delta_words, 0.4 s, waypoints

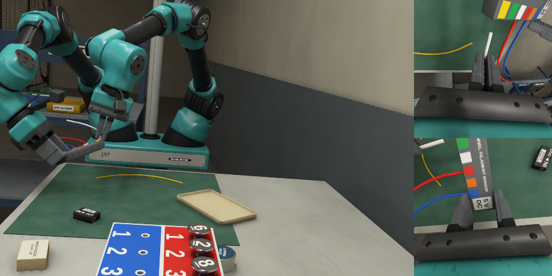R -312 254 879, 72 69 9, 12 1 -99, 34. L -239 217 969, -25 97 -2, -95 -25 -19, 3. Camera 347, 2 20 98, 99 -10 0

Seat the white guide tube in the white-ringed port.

R right 0 tipaway 0 close 34 L left 16 down 9 near 12 tipnear 1 cw 4 tipleft 4 close 3
